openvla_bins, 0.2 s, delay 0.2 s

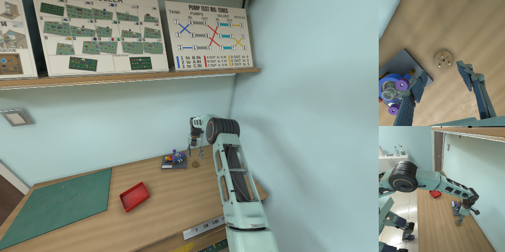R 40 217 918, 0 86 52, 95 17 -27, 70. Base. Camera 1535, 0 -85 -52

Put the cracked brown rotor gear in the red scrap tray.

128 134 132 127 126 127 129 128 128 128
